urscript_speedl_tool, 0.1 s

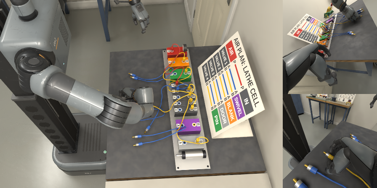R -149 1133 665, -42 89 -19, -22 10 97, 14, tips 17 25 108, 26 67 109, 6 44 75, -13 41 67. L -53 1015 1089, 0 100 1, -59 -1 80, 39, tips 17 -8 116, 27 -85 117, 6 -44 75, -13 -40 66. Base. Camera 1137, -4 84 54, 100 5 0

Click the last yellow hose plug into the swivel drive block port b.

speedl(in_tool([0.006, 0.004, 0.002, -0.04, 0.00, 0.07]), a=5) # right
rq_move(218) # right
set_thumb([0.000, 0.000, 0.000]) # right
set_index([0.000, 0.000, 0.000]) # right
set_middle([0.000, -0.013, -0.001]) # right
set_ring([0.000, 0.000, 0.000]) # right
speedl(in_tool([0.000, 0.000, 0.000, 0.00, 0.00, 0.00]), a=5) # left
rq_move(149) # left
set_thumb([0.000, 0.000, 0.000]) # left
set_index([0.000, 0.000, 0.000]) # left
set_middle([0.000, 0.000, 0.000]) # left
set_ring([0.000, 0.000, 0.000]) # left
set_base([0.000, 0.000, 0.00])
